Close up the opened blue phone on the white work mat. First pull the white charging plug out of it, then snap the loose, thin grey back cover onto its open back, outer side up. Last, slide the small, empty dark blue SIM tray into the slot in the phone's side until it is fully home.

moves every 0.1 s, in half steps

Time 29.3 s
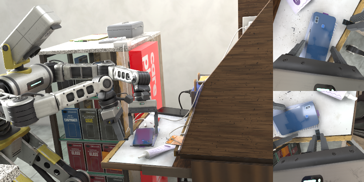C516 R474625540523597497486500401013e403578500 L494630559497593463400500508086e456580639

R509524511500488498500
R510522501 L500500500498500500482
R508514499
R504506500
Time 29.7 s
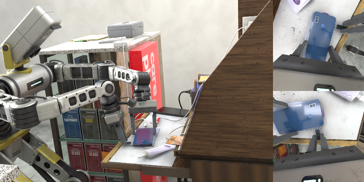C516 R476630542524597498492500400013e404580501 L494630559497593463400500508072e456581639

hold
hold
L500500500500500500495
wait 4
R498498500
hold
hold
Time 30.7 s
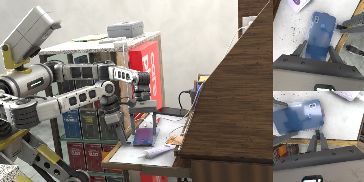C516 R476630542524597498491500400013e404580501 L494630559497593463400500508072e456581639

hold
R502500500
hold
R504500500
R506500501
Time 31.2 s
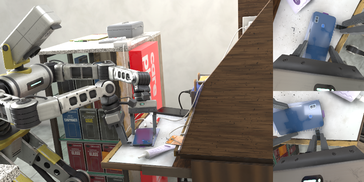C516 R476630542524597498491500400013e404580501 L494630559497593463400500508072e456581639

R506500501498502500500
R504500500
R504500498
R506500499
